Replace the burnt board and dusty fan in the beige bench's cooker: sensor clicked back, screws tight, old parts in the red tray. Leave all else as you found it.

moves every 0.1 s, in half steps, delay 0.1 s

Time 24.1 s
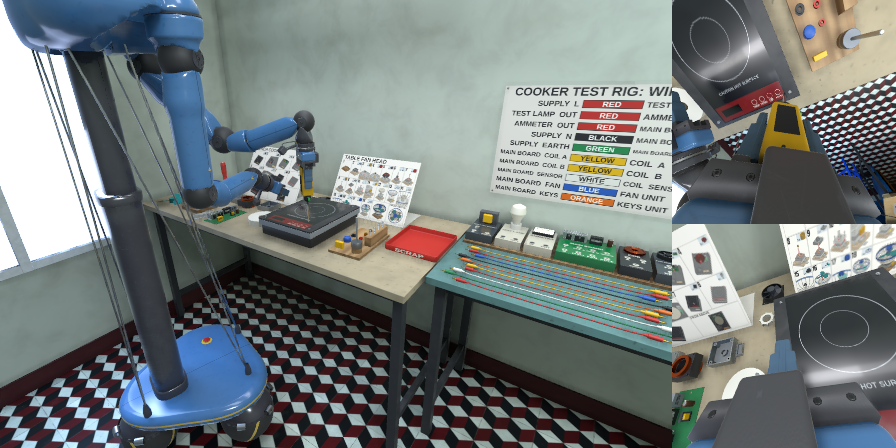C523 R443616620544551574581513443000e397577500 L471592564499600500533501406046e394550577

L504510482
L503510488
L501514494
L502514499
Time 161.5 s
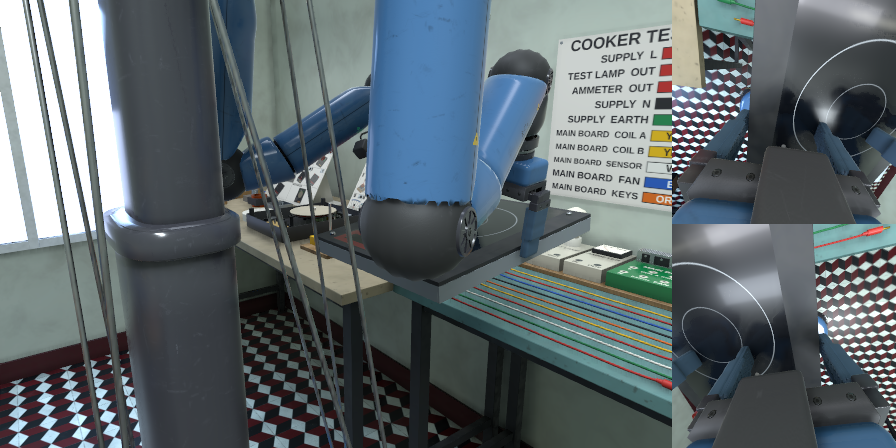C515 R562557418500598519558515420094e520532347 L534557458518598493555484418094e453532443

B501508500
B501508500
B501509500
B501510500
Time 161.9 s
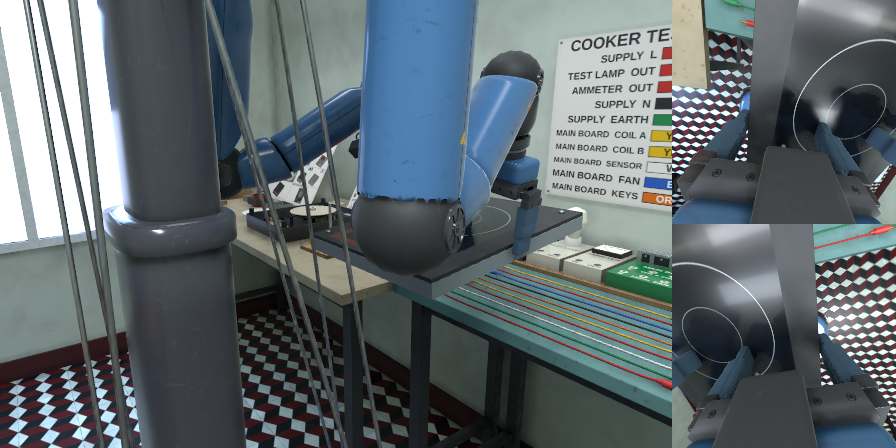C515 R560557421500598519558515420094e518532350 L532557461518598493555484418094e451532446

B501510500
B501510500
B501510500
B501511500
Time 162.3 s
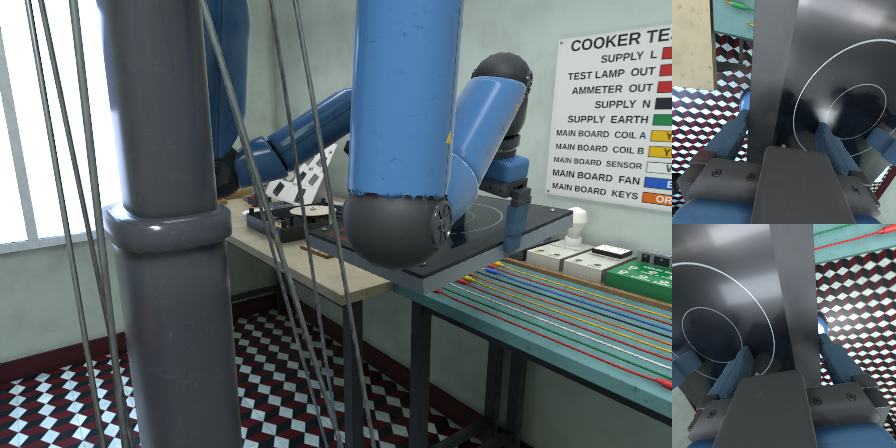C515 R558557425500598519558515420094e516532354 L530557465518598493555484418094e449532450

B501510500
B501510500
B501509500
B501509500
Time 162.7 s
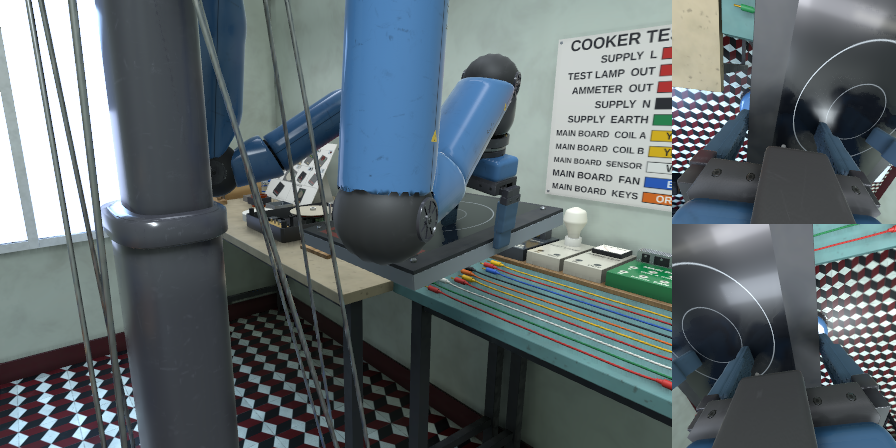C515 R555557429500598519558515420094e513532358 L528557469518598493555484418094e446532454

B501508500
B500508500
B500507500
B501506500
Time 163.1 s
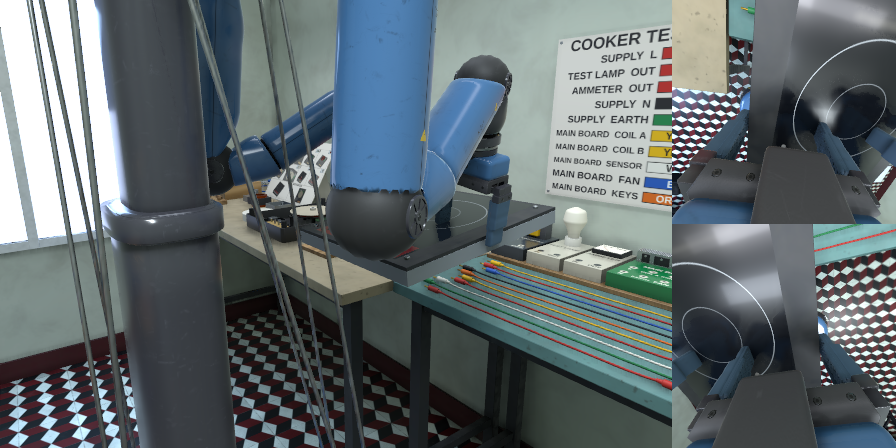C515 R554557432500598519558515420094e512532361 L526557473518598493555484418094e445532457

B501504500
B500503500
B500503499
hold
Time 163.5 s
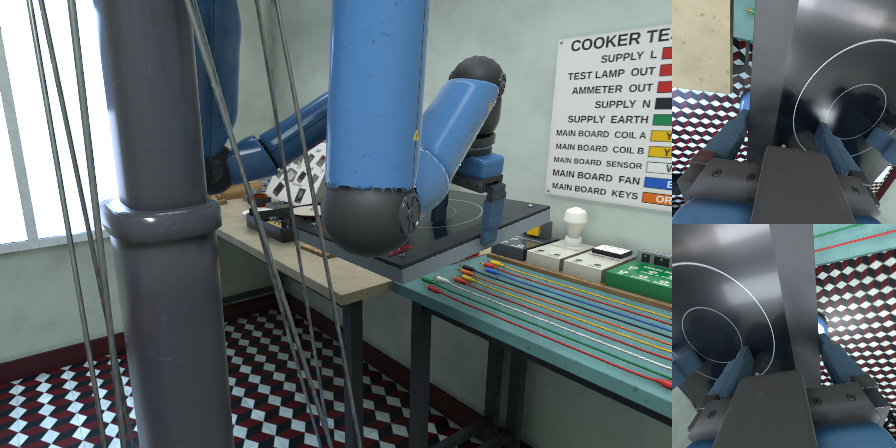C515 R552557434500598519558515420094e511532363 L525557475518598493555484418094e443532459

hold
hold
B500502500
B500503500
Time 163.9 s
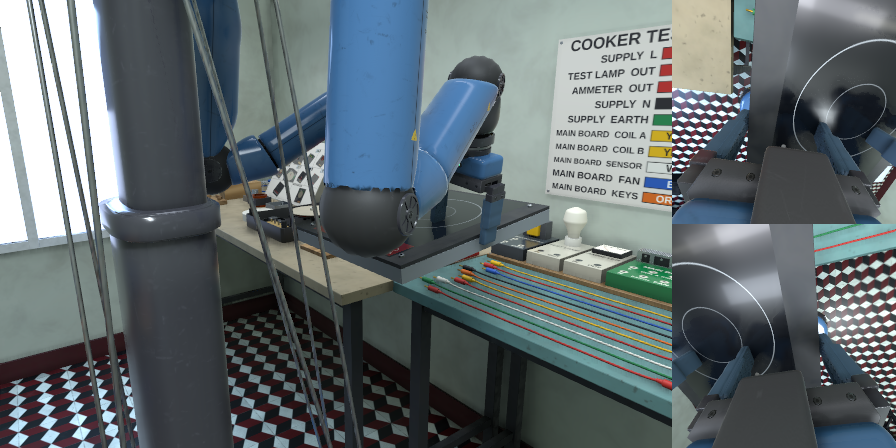C515 R552557434500598519558515420094e510532364 L524557475518598493555484418094e443532460

B501504500
B501505501
B501507500
B500507500
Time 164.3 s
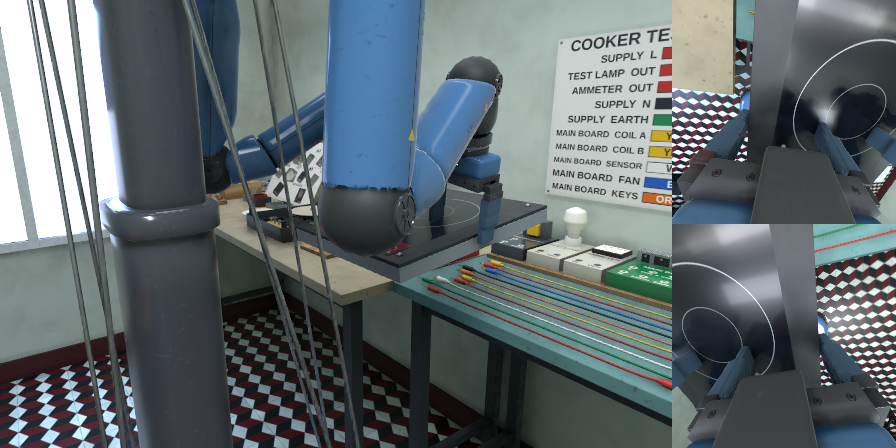C515 R552557436500598519558515420094e509532365 L524557476518598493555484418094e443532461

B501508500
B501509500
B501509500
B501509500
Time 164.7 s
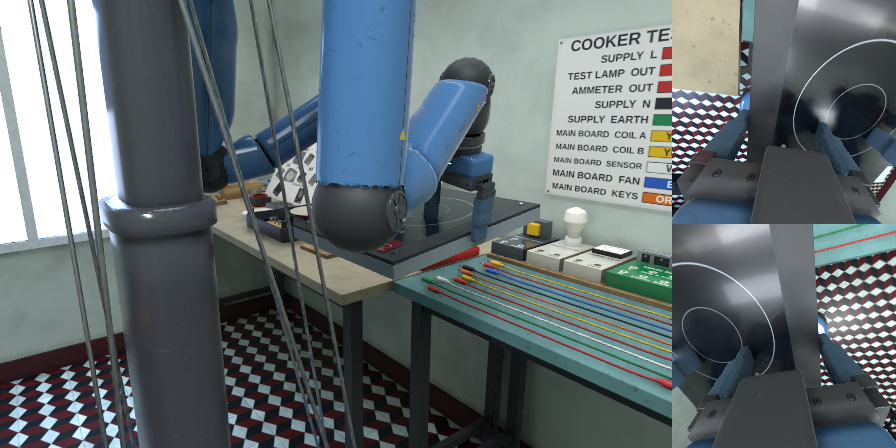C515 R550557439500598519558515420094e508532368 L522557479518598493555484418094e441532464

B501510500
B501510500
B501510500
B501510500
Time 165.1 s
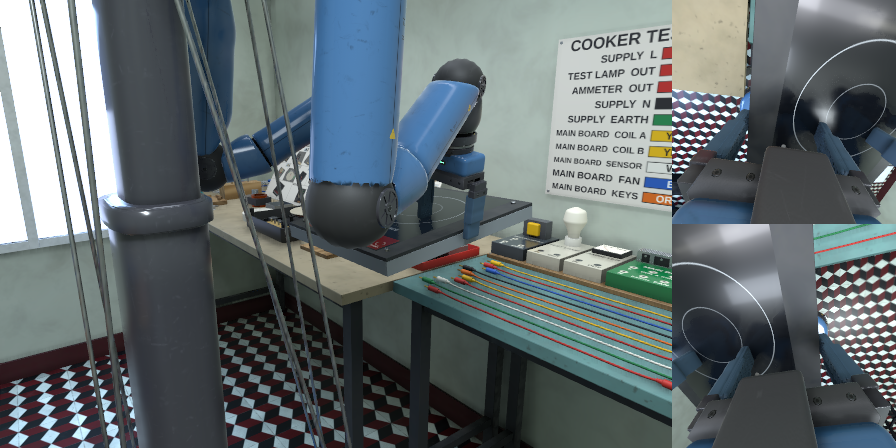C515 R548557443500598519558515420094e506532372 L520557483518598493555484418094e439532468

B501511500
B501510500
B501510500
B501509500
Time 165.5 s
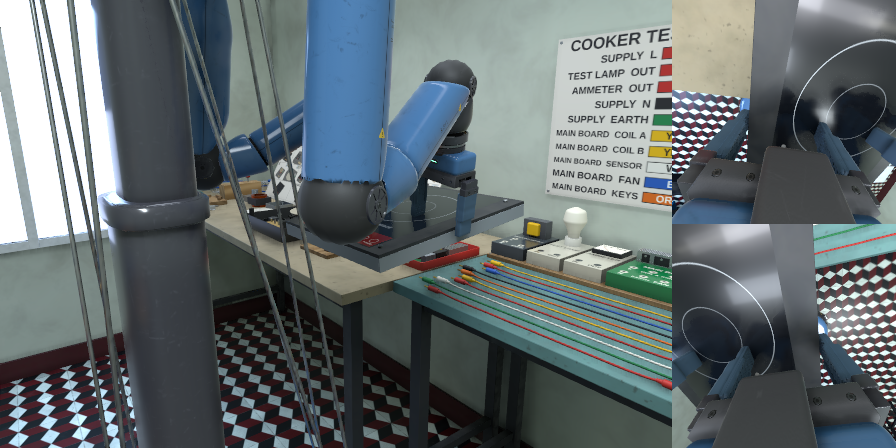C515 R545557447500598519558515420094e503532376 L518557487518598493555484418094e436532472

B501508500
B500508500
B500507499
B501506499
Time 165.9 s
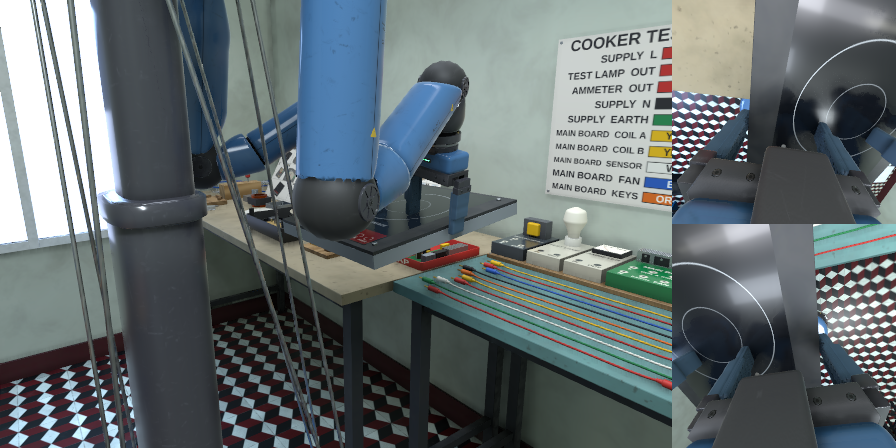C515 R543557450500598519558515420094e501532379 L516557491518598493555484418094e434532475

B501505500
B500504501
B500503500
hold
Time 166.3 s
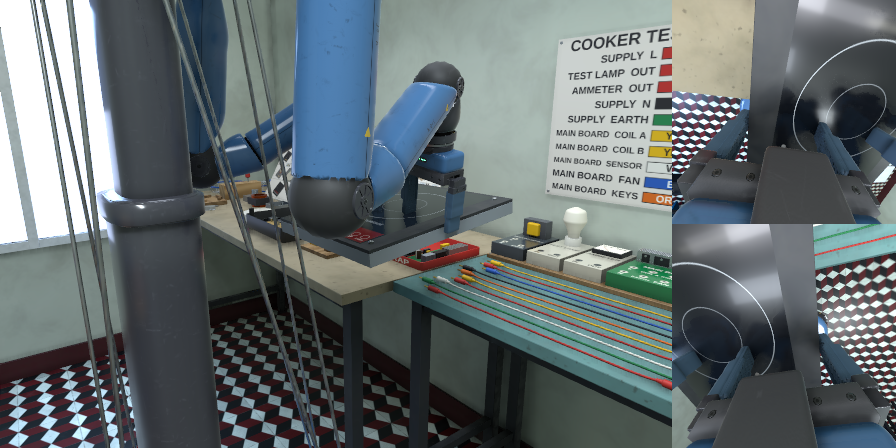C515 R542557452500598519558515420094e500532381 L514557493518598493555484418094e433532477

B500501500
hold
B500502500
B501503500
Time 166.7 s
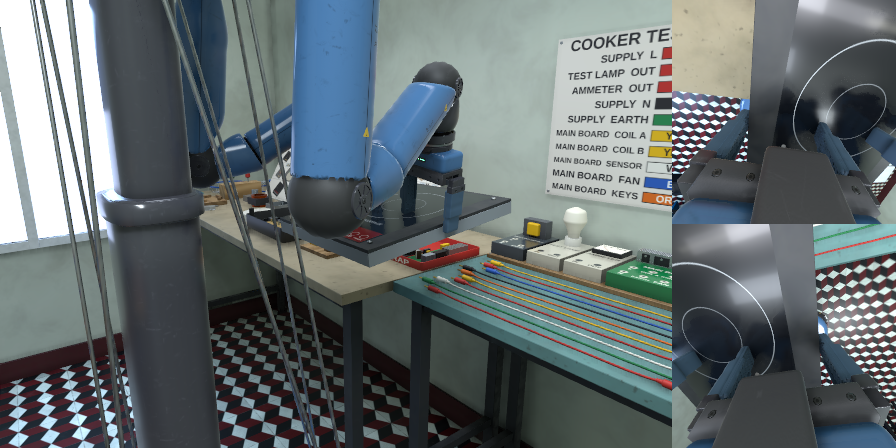C515 R542557453500598519558515420094e500532382 L514557493518598493555484418094e433532478

B501504500
B500504500
B500506500
B501507500
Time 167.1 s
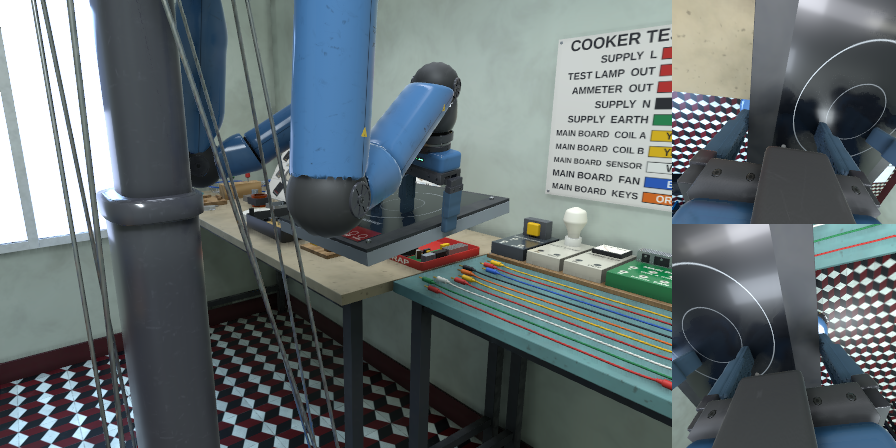C515 R541557454500598519558515420094e499532383 L514557494518598493555484418094e432532479

B501507500
B501508500
B501509500
B501509500
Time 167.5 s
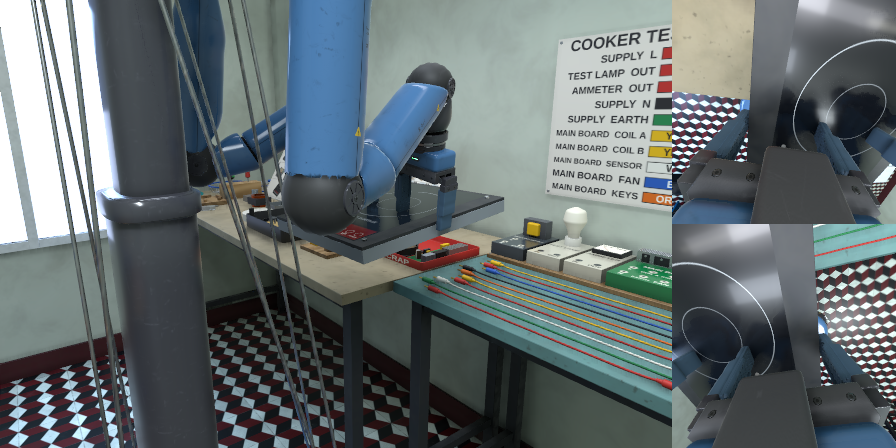C515 R540557457500598519558515420094e498532386 L512557497518598493555484418094e431532482

B501509500
B501510500
B501511500
B501511500
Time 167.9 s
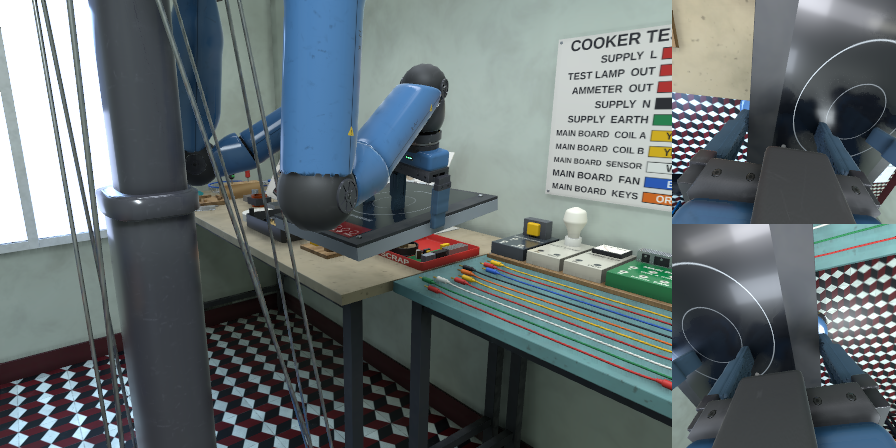C515 R538557461500598519558515420094e496532390 L510557501518598493555484418094e429532486

B501510500
B501510500
B501510500
B501509499
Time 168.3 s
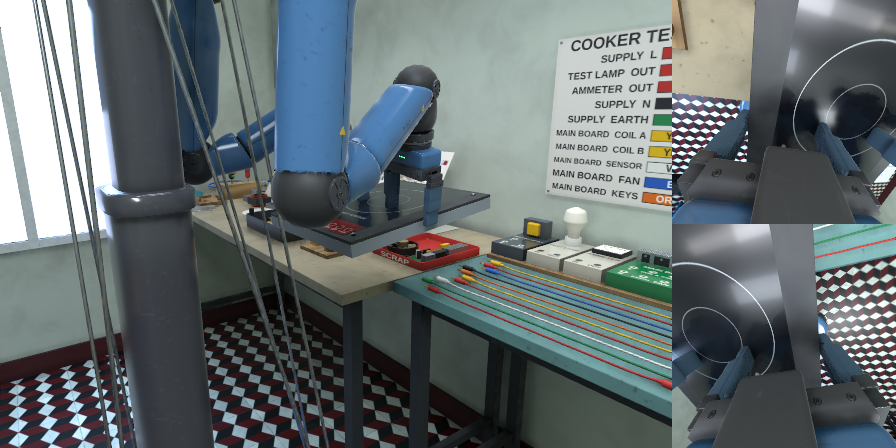C515 R535557465500598519558515420094e493532394 L507557505518598493555484418094e426532490

B501508500
B501508500
B500508500
B500507500
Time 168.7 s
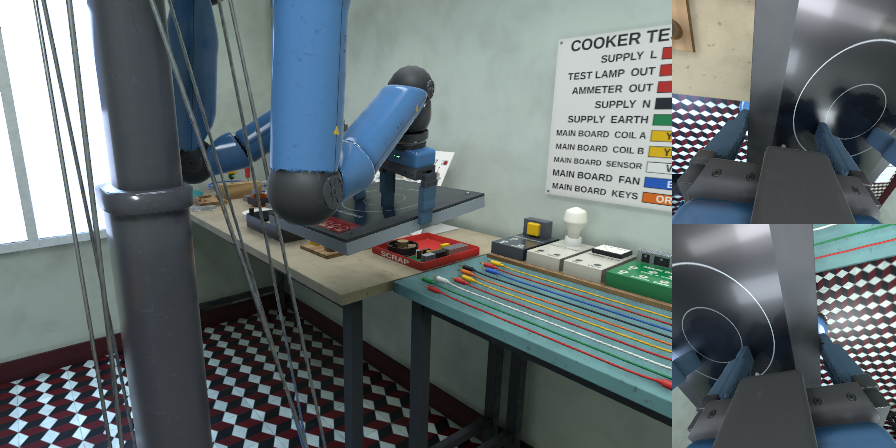C515 R533557468500598519558515420094e491532397 L506557508518598493555484418094e425532494

B501506500
B501505500
B500503500
B500502500
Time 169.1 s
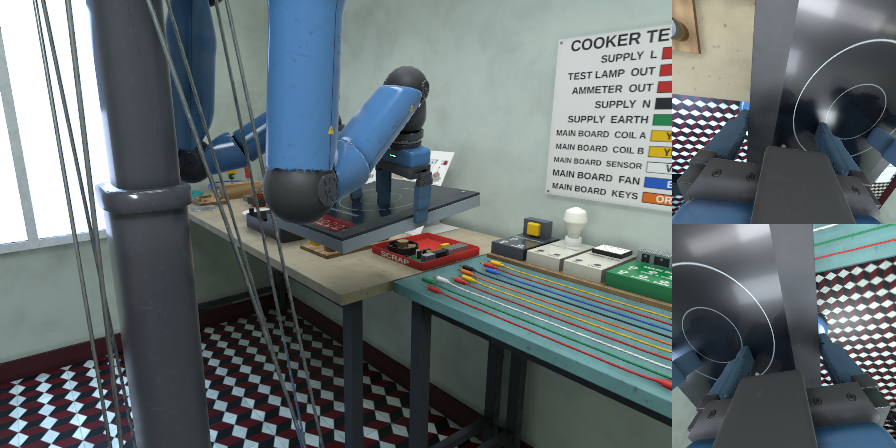C515 R532557471500598519558515420094e490532400 L504557511518598493555484418094e423532496

hold
hold
B500501500
B500502500
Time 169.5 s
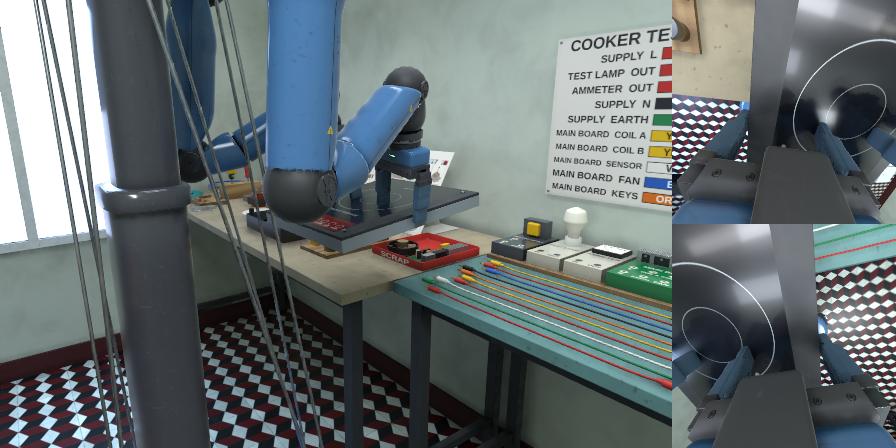C515 R532557471500598519558515420094e490532400 L504557511518598493555484418094e423532496

B500503500
B500504500
B501506500
B501507500
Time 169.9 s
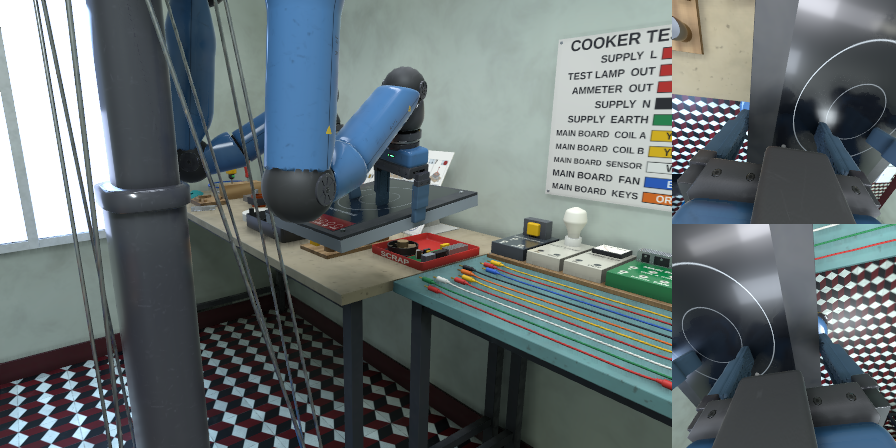C515 R531557472500598519558515420094e489532401 L503557512518598493555484418094e422532497

B501507500
B501507500
B501508500
B501509500
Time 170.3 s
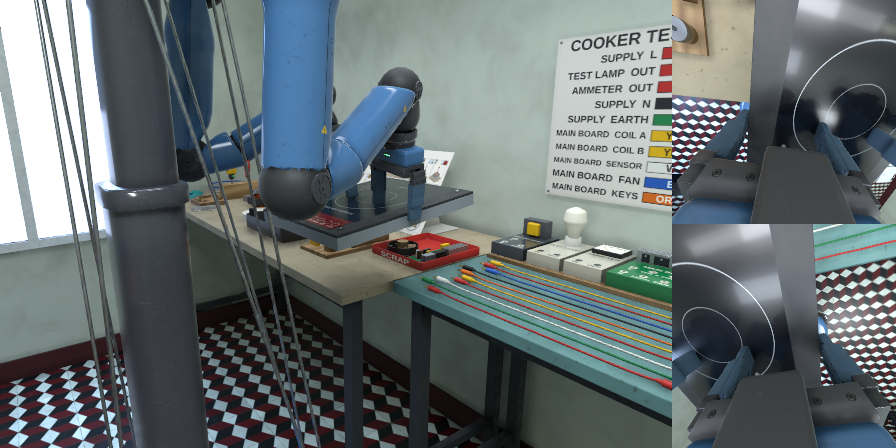C515 R530557475500598519558515420094e487532404 L502557515518598493555484418094e421532500

B501510500
B501510500
B501510500
B501510500
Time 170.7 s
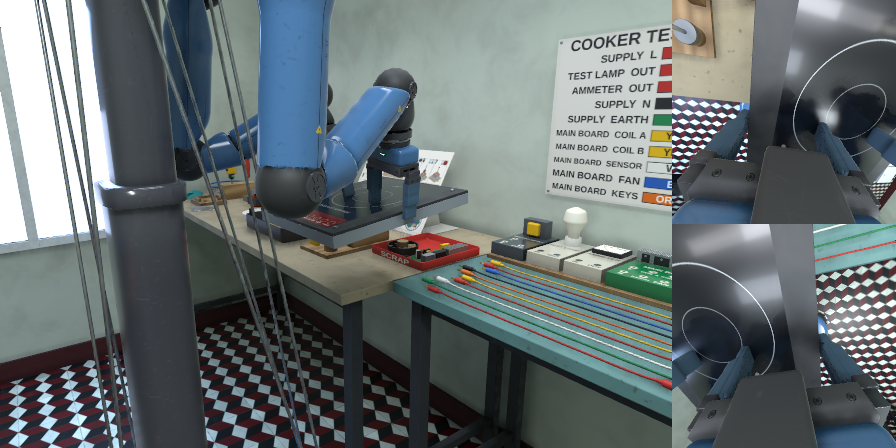C515 R528557479500598519558515420094e485532408 L500557519518598493555484418094e419532504

B501511500
B501511500
B501510499
B501509499
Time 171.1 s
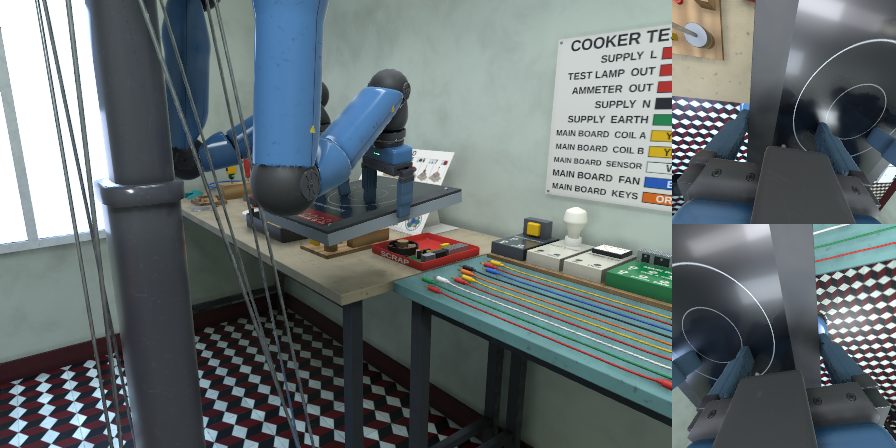C515 R525557483500598519558515420094e483532412 L498557523518598493555484418094e416532508

B501509500
B500508500
B500508500
B501507500
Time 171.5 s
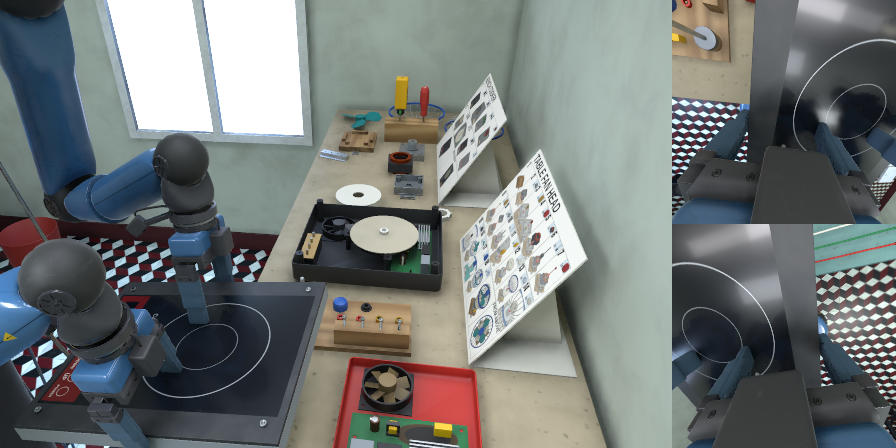C533 R441636354513598513485515402094e361611333 L450636402508598482482484403094e382611448

B501506500
B500505500
B500504500
B501503500
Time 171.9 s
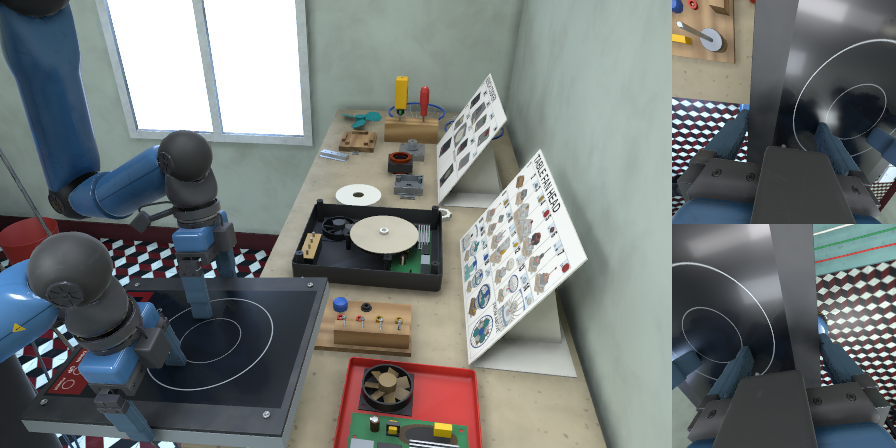C533 R442636356513598513485515402094e362611336 L450636405508598482482484403094e382611451

hold
hold
B500501500
B500502500
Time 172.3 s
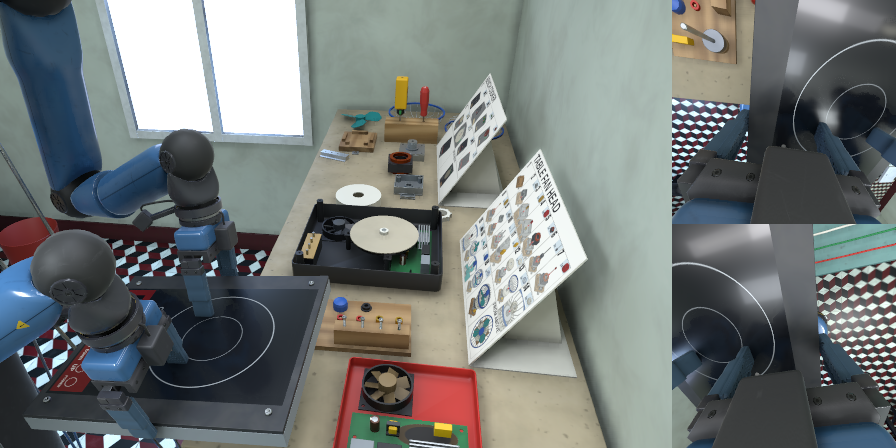C533 R442636357513598513485515402094e362611336 L451636405508598482482484403094e383611452

B500503500
B500504500
B500505500
B501505500
